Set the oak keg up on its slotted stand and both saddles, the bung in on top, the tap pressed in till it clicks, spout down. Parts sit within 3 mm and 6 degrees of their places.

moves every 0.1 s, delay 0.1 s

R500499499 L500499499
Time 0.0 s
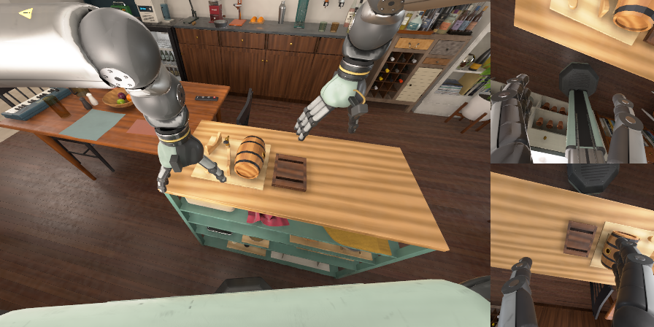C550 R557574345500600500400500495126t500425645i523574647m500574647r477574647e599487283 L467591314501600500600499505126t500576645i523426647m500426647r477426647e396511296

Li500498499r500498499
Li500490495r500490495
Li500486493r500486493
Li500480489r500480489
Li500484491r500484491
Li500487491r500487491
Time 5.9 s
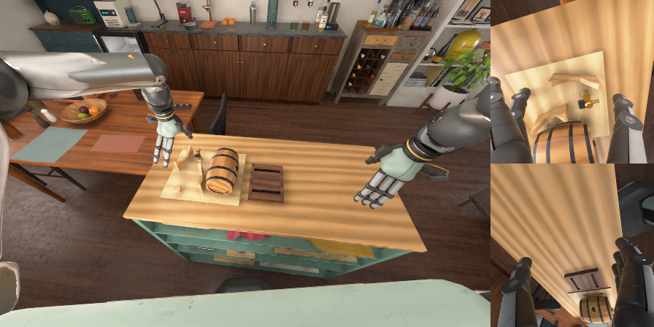C550 R591604324491598515460510409126t500425645i523574647m500574647r477574647e637518254 L434622374500600500541500591126t500576645i523397629m500426647r477397629e406525308

R477492523495489496500e464453544
R470491529494485495500e457460554
R468491532493484494500e453470555
R471498527494486495500
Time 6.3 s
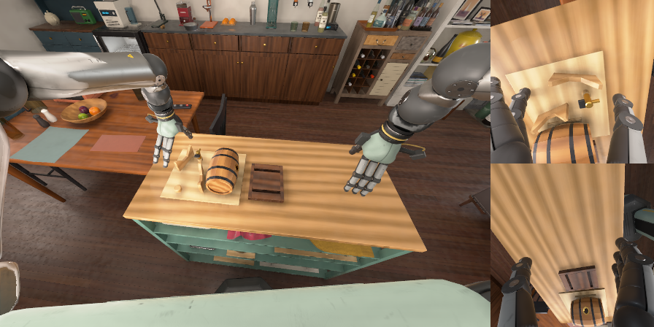C550 R581601335496600506477505403126t500425645i523574647m500574647r477574647e620500275 L434622374500600500541499591126t500576645i523397629m500426647r477397629e406525308

R480511517496491497500
R491515507499496499500e490509523
R498509501e502512511 L501498497
Re503509505
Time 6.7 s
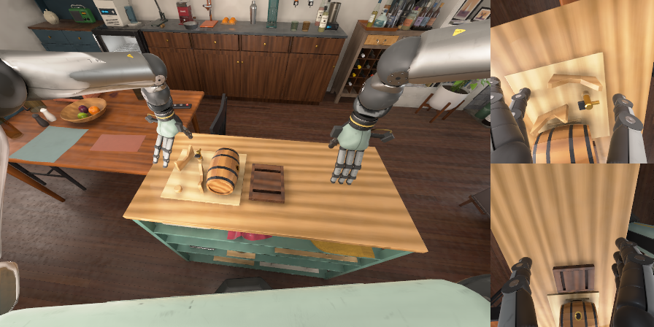C550 R575605341501600500489500401126t500425645i523574647m500574647r477574647e614501285 L434622374501600500541499591126t500576645i523397629m500426647r477397629e406524307

R501499499500500500500
hold
hold
hold
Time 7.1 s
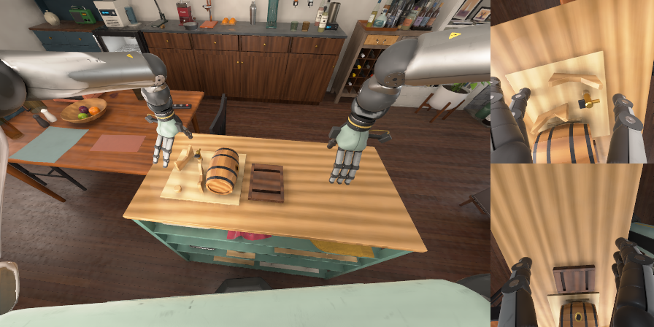C550 R574605342500600500489500401126t500425645i523574647m500574647r477574647e614501286 L434621374501600500541499591126t500576645i523397629m500426647r477397629e406524308

hold
hold
R500499497 L500498498
L500498498
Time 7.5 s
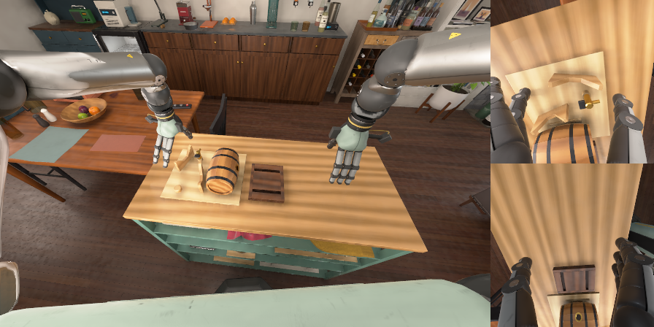C550 R574605342500600500489500401126t500425645i523574647m500574647r477574647e614501285 L434621374500600500541500591126t500576645i523397629m500426647r477397629e406524308

R500499498 L500499498
hold
hold
L500513500499499500500
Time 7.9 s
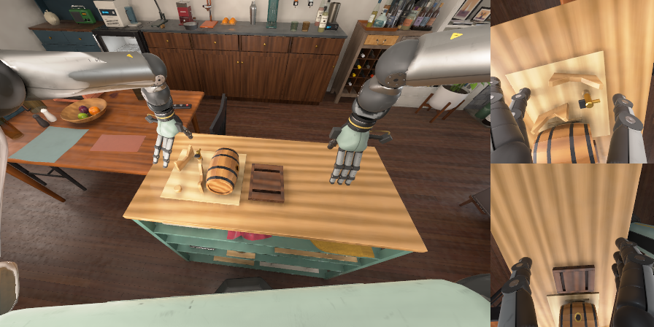C550 R575605341500600500489500401126t500425645i523574647m500574647r477574647e614501285 L434621374501600500541499591126t500576645i523397629m500426647r477397629e406524307

L499527502
L499529501500499500500
L500521500
L500512499
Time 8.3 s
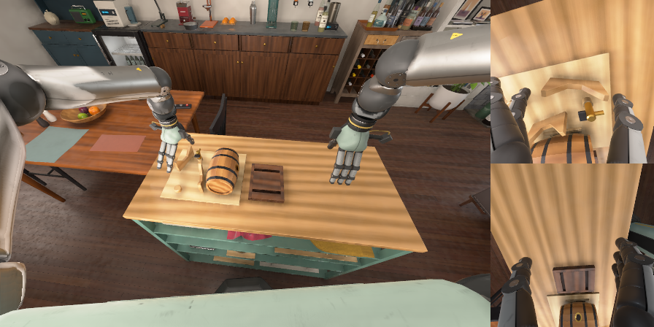C550 R575605341500600500488500401126t500425645i523574647m500574647r477574647e614501285 L434632374501600499540500592126t500576645i523397629m500426647r477397629e407531310

hold
hold
hold
hold
hold
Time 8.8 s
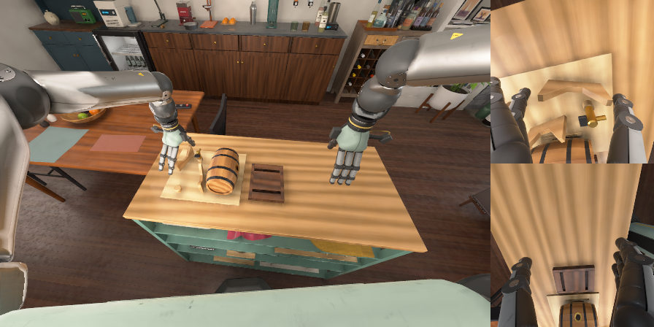C550 R575605341500600500488500401126t500425645i523574647m500574647r477574647e614501285 L434633374501600500540500592126t500576645i523397629m500426647r477397629e407532310

hold
L499500499t500497500m500504500
Lt500493500m500507500
Lt500490500m500510500
L500499499t500489500m500510500
Lt500490500m500511500
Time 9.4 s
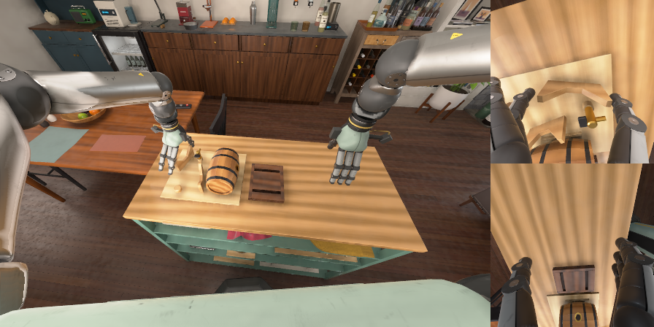C550 R575605341500600500489500401126t500425645i523574647m500574647r477574647e614501285 L434634375501600500540500592113t500566645i523397629m500436647r477397629e407532310

Lt500492500m500504500
Lt500498500m500501500
Lt500499502i500503502m500511502r500503502
Lt500493503i500506505m500524502r500506505
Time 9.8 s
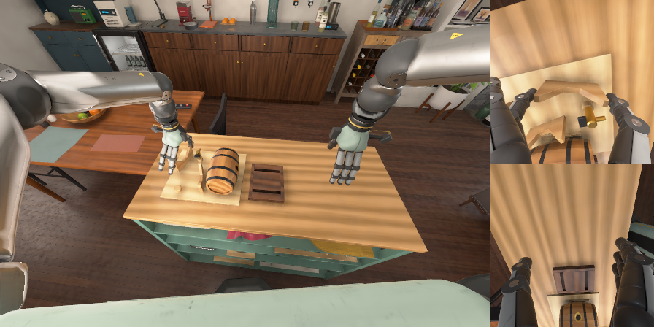C550 R575605341500600500489500401126t500425645i523574647m500574647r477574647e614501285 L434634375501600500540500592107t500563645i523398629m500438647r477398629e407532310

Lt500487503i500506505m500530501r500506505
L500496499t500484503i500506505m500525501r500506505
L500491499t500480502i500506505m500527500r500506505
L500483499i500507505r500507505
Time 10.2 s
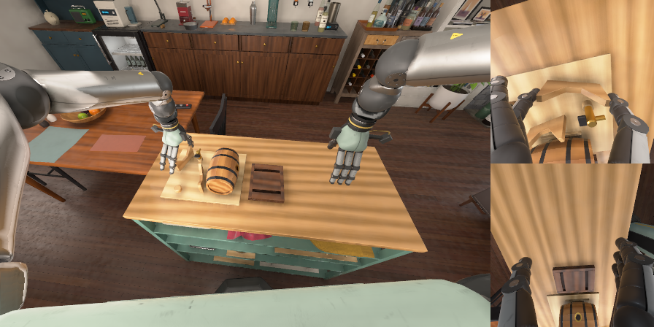C550 R575605341500600500489500401126t500425645i523574647m500574647r477574647e614501285 L434632375501600500540500592105t500565646i523405635m500442647r477405635e407531310

L499477498i500507504r500507504
L499475498t500483502i500507504r500507504
L499477498i500507504m500528500r500507504
L500486498i500507504r500507504
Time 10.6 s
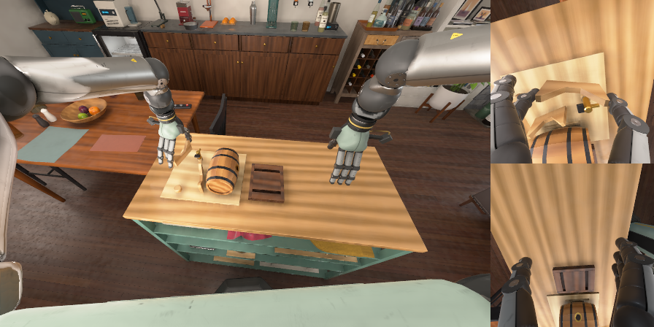C550 R575605341500600500489500401126t500425645i523574647m500574647r477574647e614501285 L434622375501600500540500592104t500564646i523413640m500441647r477413640e406526308

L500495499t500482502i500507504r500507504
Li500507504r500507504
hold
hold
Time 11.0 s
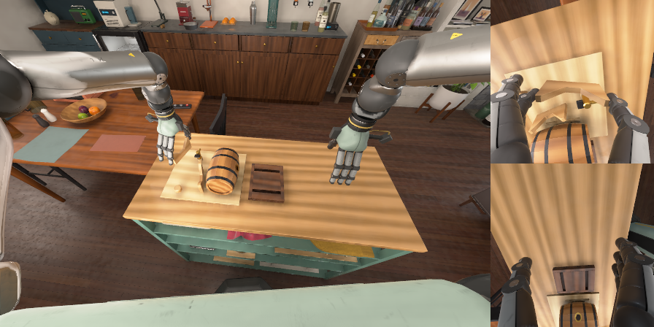C550 R575605341500600500489500401126t500425645i523574647m500574647r477574647e614501285 L434621375501600500540500592104t500563646i523421645m500441647r477421645e407525308

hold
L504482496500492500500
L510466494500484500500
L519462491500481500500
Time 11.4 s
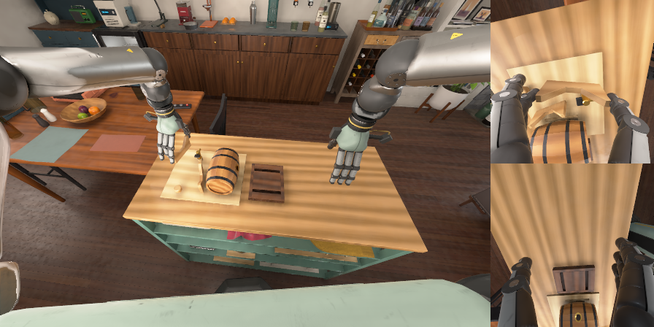C550 R575605341500600500489500401126t500425645i523574647m500574647r477574647e614501285 L436614374501600500529500596104t500564646i523422645m500442647r477422645e407522307

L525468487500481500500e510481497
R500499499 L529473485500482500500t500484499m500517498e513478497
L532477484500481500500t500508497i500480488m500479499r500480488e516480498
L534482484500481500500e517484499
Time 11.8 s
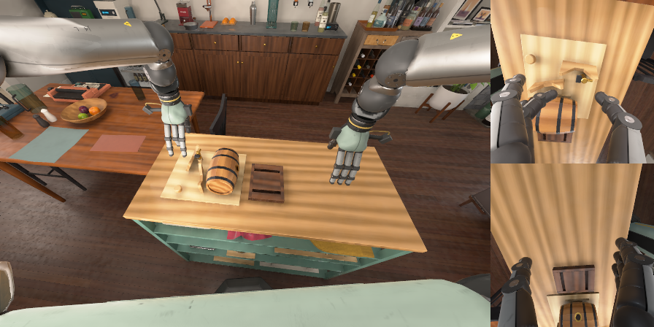C550 R575605342500600500489500401126t500425645i523574647m500574647r477574647e614501285 L448602368500600500501500600059t500545647i523419644m500468647r477419644e410513305

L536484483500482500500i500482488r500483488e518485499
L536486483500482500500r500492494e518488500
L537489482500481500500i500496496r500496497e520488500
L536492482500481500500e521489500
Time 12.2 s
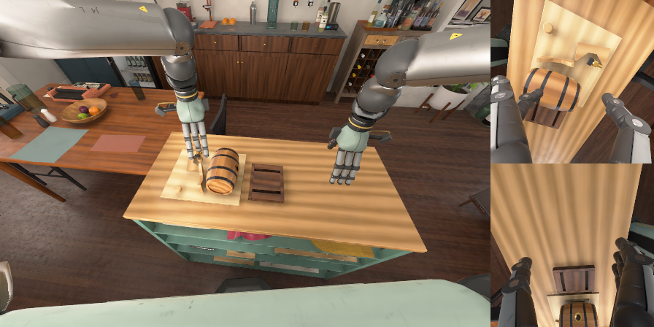C550 R575605342500600500488500401126t500425645i523574647m500574647r477574647e614501285 L464597361500600500474500596095t500558645i523404635m500445647r477403634e417507304

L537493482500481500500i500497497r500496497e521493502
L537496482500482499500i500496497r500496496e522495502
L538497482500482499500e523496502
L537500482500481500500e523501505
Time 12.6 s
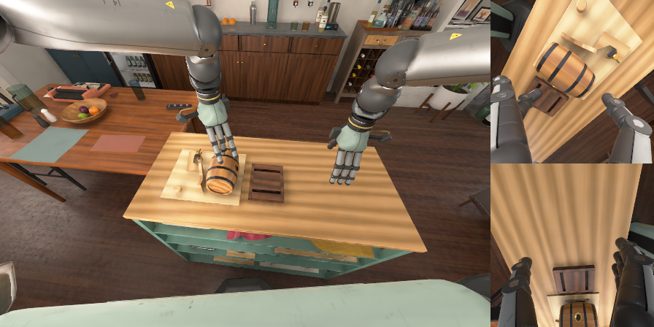C550 R575605342500600500488500401126t500425645i523574647m500574647r477574647e614501285 L481594354500600500448500585095t500557645i523403634m500445646r477399631e426503304

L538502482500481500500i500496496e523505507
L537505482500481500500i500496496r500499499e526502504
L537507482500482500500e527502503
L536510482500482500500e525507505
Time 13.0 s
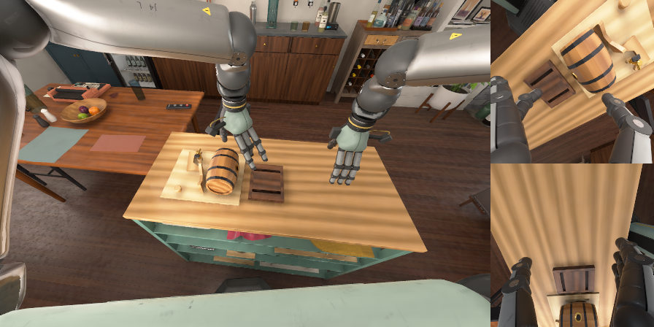C550 R575605342500600500488500401126t500425645i523574647m500574647r477574647e614501285 L498597346499600499426500568095t500557645i523401633m500445646r477398629e437504306

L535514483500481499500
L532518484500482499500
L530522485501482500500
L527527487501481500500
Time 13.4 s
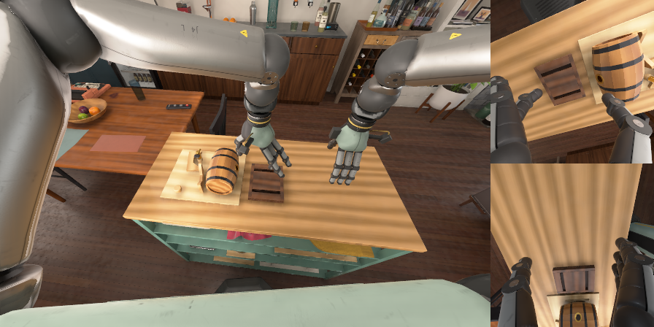C550 R574605342500600500489500401126t500425645i523574647m500574647r477574647e613501285 L512605340499600499411500545095t500557645i523401633m500445646r477398629e447511310

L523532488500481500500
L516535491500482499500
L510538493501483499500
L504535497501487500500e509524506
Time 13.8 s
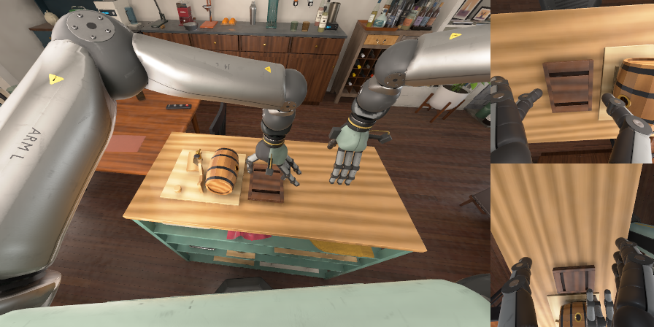C550 R574605342500600500488500401126t500425645i523574647m500574647r477574647e613501285 L520620336499600499402500518095t500557645i523401633m500445646r477398629e454523314

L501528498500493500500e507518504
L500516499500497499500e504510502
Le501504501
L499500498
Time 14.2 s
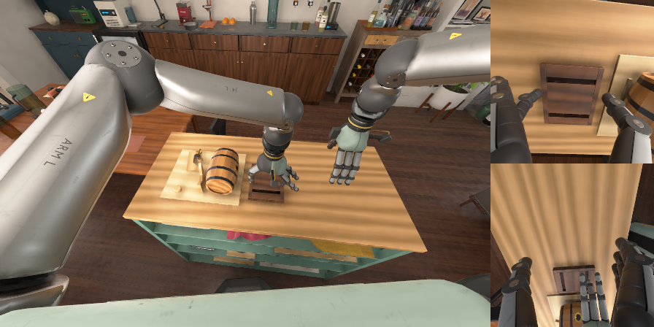C550 R574605342500600500489500401126t500425645i523574647m500574647r477574647e613501285 L521628336500600499401500511095t500557645i523401633m500445646r477398629e455527314

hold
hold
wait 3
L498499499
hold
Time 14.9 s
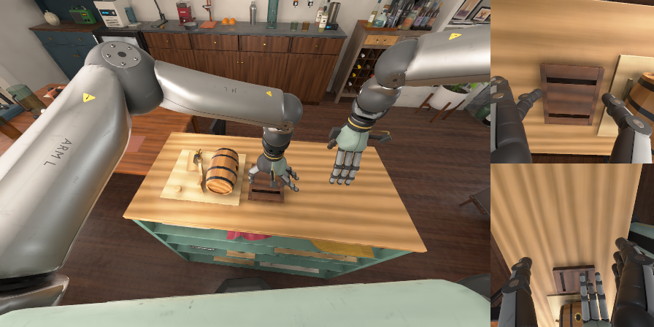C550 R574605342500600500488500401126t500425645i523574647m500574647r477574647e613501285 L521628336500600499401500511095t500557645i523401633m500445646r477398629e455528315

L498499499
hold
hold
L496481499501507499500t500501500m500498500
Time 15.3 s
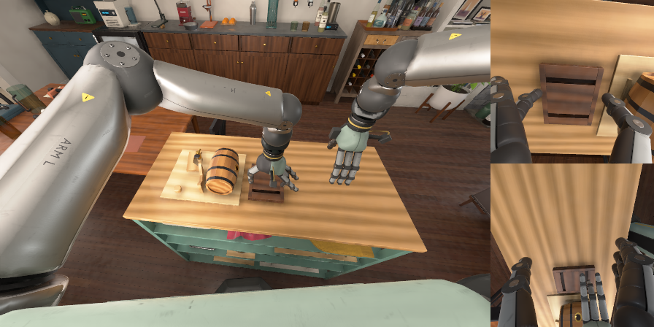C550 R574605342500600500489500401126t500425645i523574647m500574647r477574647e613501285 L521628336500600499401500511095t500557645i523401633m500445646r477398629e455527315

L492463500503515498500t500505500m500495500
L486458501503518497500t500508500m500492500
L479461501503519497500t500510500m500490500
L471467503503519497500t500509501m500489500
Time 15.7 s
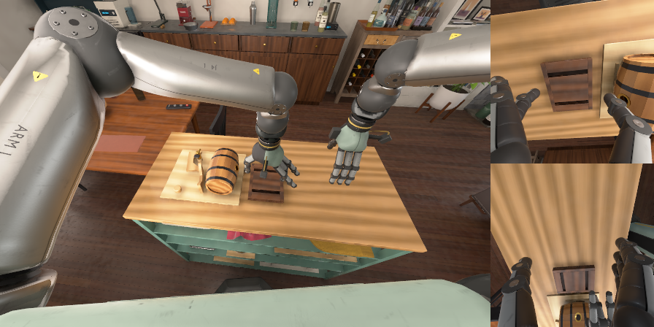C550 R574605342500600500489500401126t500425645i523574647m500574647r477574647e613501286 L515612337504600503407503536108t500564645i523401633m500438647r477398629e445516312

L464474504502519497500t500511501m500488500
L460482505502518498500m500492500e459485490
L457489506503518498500t500506500e458488488
L456495505502518497500e457495489
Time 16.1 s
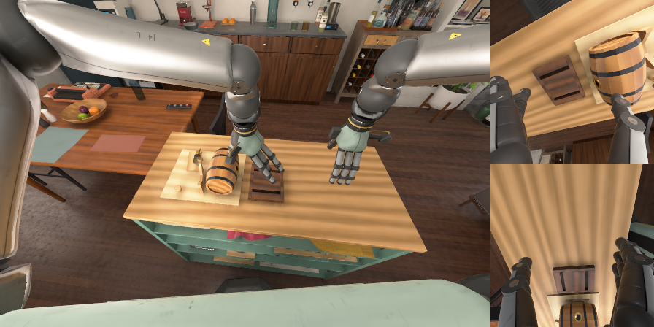C550 R574605342500600500489500401126t500425645i523574647m500574647r477574647e613501285 L499604339509599506420504560126t500574646i523401633m500426646r477398629e426509308

L455498505502518497500e456499488
L456502506503518497500
L456506506503519497500
L457509505502519497500
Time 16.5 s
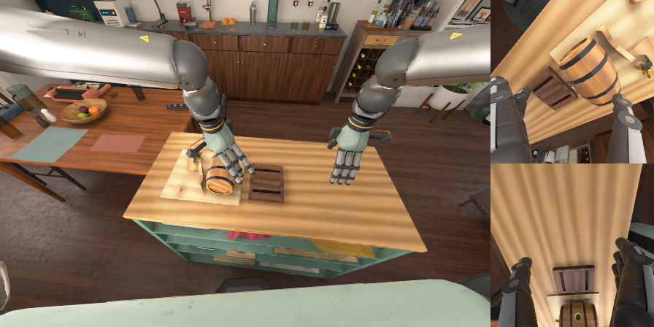C550 R575605342500600500489500401126t500425645i523574647m500574647r477574647e614501285 L481605343516599506440504580126t500575645i523401633m500426647r477398629e407510302

L457511506503518498500
L458513506503518497500e470508486
L459515505503518497500
L460518505503519497500
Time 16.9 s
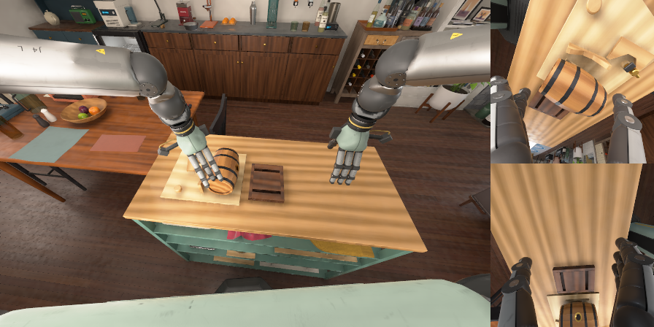C550 R575605342500600500489500401126t500425645i523574647m500574647r477574647e614501285 L463611346522597506464503593126t500576645i523401633m500426647r477398629e393513295

L464522505503518498500e478520493
L477525504502513498500e486524500
L491525503501508499500e495520505
L498516501501504500500
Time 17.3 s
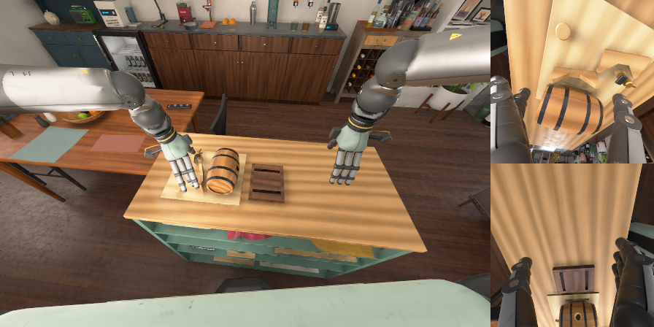C550 R575605342500600500488500401126t500425645i523574647m500574647r477574647e614501285 L453621348526597504484501599126t500576645i523401633m500426647r477398629e386522294

L501505499
hold
hold
hold
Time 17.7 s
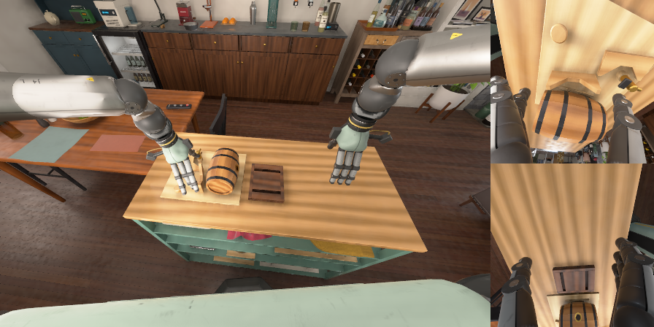C550 R575605342500600500489500401126t500425645i523574647m500574647r477574647e614501285 L452623348526597504485500599126t500576645i523401633m500426647r477398629e386523294

hold
hold
hold
L501499499
